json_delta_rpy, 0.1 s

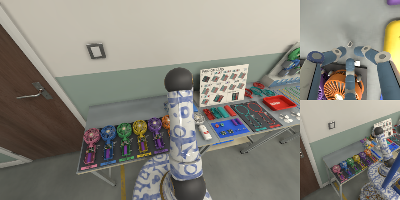R 556 -116 39, 23 30 -93, -53 -76 -38, 17, tips 0 -17 147, 15 9 147, -14 9 146. Base. Camera 41 134 730, 67 -14 -73, -20 -98 0

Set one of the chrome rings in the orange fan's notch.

{"arm": {"position": {"x": 1.7, "y": 2.1, "z": -0.9}, "rotation": {"roll": 0.0, "pitch": 0.1, "yaw": 0.7}, "grip": 0.13}}
